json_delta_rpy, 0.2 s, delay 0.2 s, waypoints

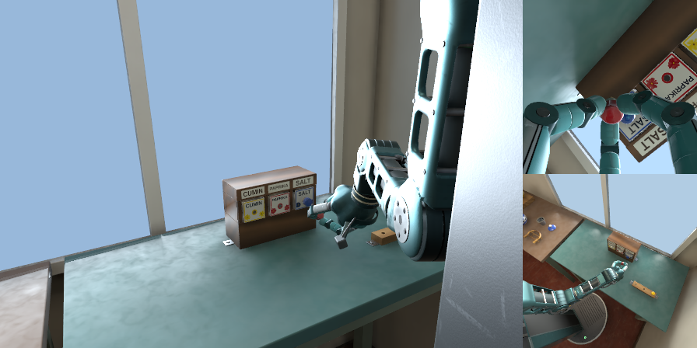R 514 36 80, 76 42 -50, 34 40 85, 14, tips 0 -13 151, 14 8 151, -14 8 152. Base. Camera -251 217 430, 95 -6 -30, -7 -100 -4

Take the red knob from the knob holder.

{"arm": {"position": {"x": -1.6, "y": 45.2, "z": 6.8}, "rotation": {"roll": 10.2, "pitch": -12.9, "yaw": -4.2}, "grip": 0.16, "thumb": {"thumb_x": 0.0, "thumb_y": 26.8, "thumb_z": -17.9}, "index": {"index_x": -33.9, "index_y": -18.9, "index_z": -27.9}, "middle": {"middle_x": 34.9, "middle_y": -19.9, "middle_z": -29.8}}}
